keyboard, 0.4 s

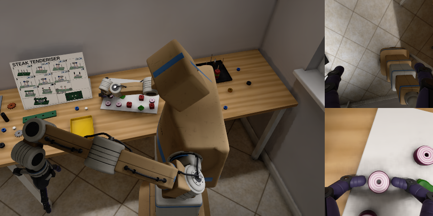R -321 1325 1189, -6 89 46, 99 0 14, 41, tips 0 -29 130, 0 28 131. L -367 915 385, 0 100 0, -2 0 100, 126, tips 0 75 146, 0 -74 147. Base. Camera 1336, 1 77 64, 100 -1 0

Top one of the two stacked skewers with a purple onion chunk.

R> x24 thumb 0 8 -2 index 0 -10 -3
